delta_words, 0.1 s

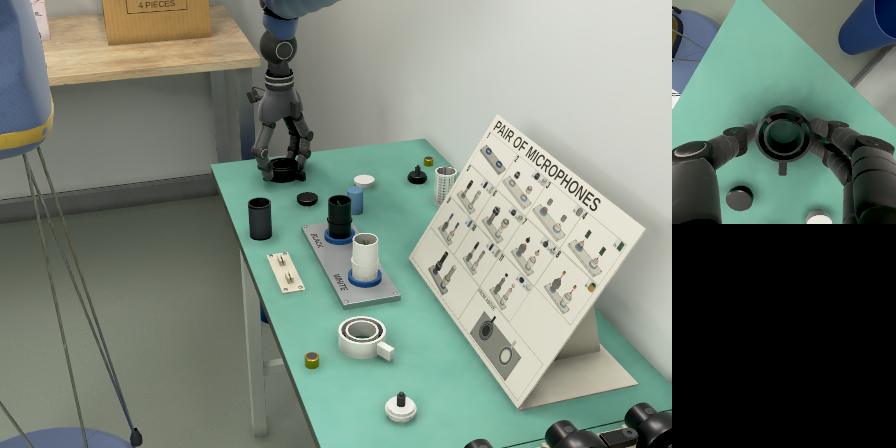R -120 749 1637, -1 100 0, 61 1 79, 67, tips 0 -46 177, 15 43 178, -15 43 179. Base. Camera 1576, 0 48 88, 100 0 0

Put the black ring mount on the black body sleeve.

R up 1 close 16t500509499i500497499m500496499 B500500500
